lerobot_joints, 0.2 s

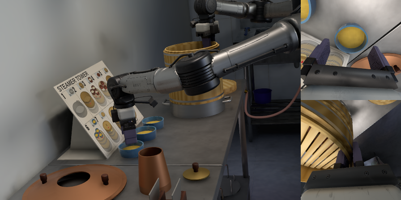R joints 80 52 -70 111 88 -103 -95, 488 -257 258, 0 0 -100, -46 -89 0, 13. L joints 74 37 -85 65 80 -80 60, 641 314 72, 0 0 -100, -53 85 0, 94. Torso joints 293. Base. Camera 26 1503 557, 39 -88 -27, -92 -36 -13
{"right_j1.pos": 80.0, "right_j2.pos": 51.6, "right_j3.pos": -70.3, "right_j4.pos": 110.8, "right_j5.pos": 88.4, "right_j6.pos": -103.4, "right_j7.pos": -94.7, "right_grip.pos": 14, "left_j1.pos": 73.6, "left_j2.pos": 37.4, "left_j3.pos": -84.7, "left_j4.pos": 65.4, "left_j5.pos": 79.9, "left_j6.pos": -80.3, "left_j7.pos": 59.9, "left_grip.pos": 100, "t1.pos": 293.0, "forward.pos": 0.0, "left.pos": 0.0, "turn_left.pos": 0.0}

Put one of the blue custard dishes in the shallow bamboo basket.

{"right_j1.pos": 78.7, "right_j2.pos": 52.0, "right_j3.pos": -70.5, "right_j4.pos": 111.3, "right_j5.pos": 87.4, "right_j6.pos": -101.9, "right_j7.pos": -94.9, "right_grip.pos": 0, "left_j1.pos": 72.2, "left_j2.pos": 36.8, "left_j3.pos": -84.7, "left_j4.pos": 64.2, "left_j5.pos": 79.4, "left_j6.pos": -78.9, "left_j7.pos": 59.4, "left_grip.pos": 100, "t1.pos": 292.8, "forward.pos": 0.0, "left.pos": -0.1, "turn_left.pos": 0.0}
